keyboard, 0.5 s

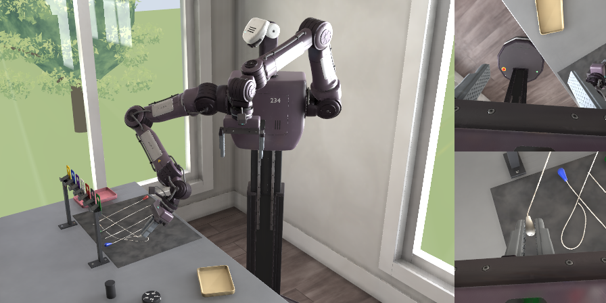R -309 977 1653, -65 72 -24, -34 0 94, 13. L 44 604 1506, 0 100 0, -99 0 11, 110. Camera 1049, 0 37 93, 100 0 0

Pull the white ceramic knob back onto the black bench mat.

R> d73 f23 s1 e9 x3 L> d1 s1
